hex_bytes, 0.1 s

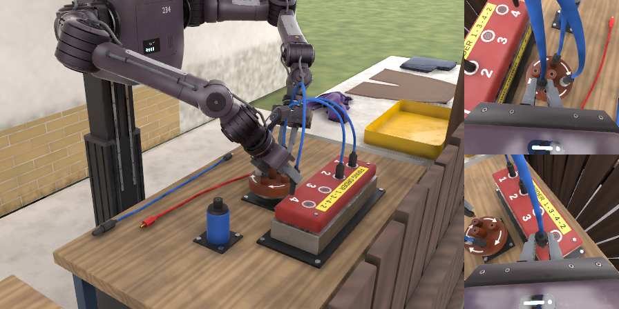R 147 506 992, 62 73 29, 45 -3 -89, 20. L 151 534 1208, -21 80 -56, -93 1 37, 17. Base. Camera 1534, 0 42 91, 100 -1 0

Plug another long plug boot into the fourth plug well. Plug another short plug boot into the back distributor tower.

82987C83B7F787F828FFF8637C586E80F87A7EDFF0800800800
